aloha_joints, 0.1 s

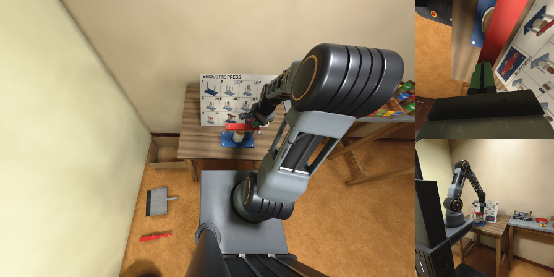R joints 12 17 127 0 37 50, 406 -75 1001, -1 0 -100, 89 47 -1, 3. Torso joints 584. Base. Head 0 62. Camera 4 166 1593, 47 0 -88, 0 -100 0
[0.211, 0.294, 2.208, -0.004, 0.649, 0.880, 0.03, 0.584, 0.000, 0.000, 0.000, 0.000, 1.080]

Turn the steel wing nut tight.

[0.208, 0.290, 2.215, -0.012, 0.638, 1.360, 0.00, 0.584, 0.000, 0.000, 0.000, -0.001, 1.078]
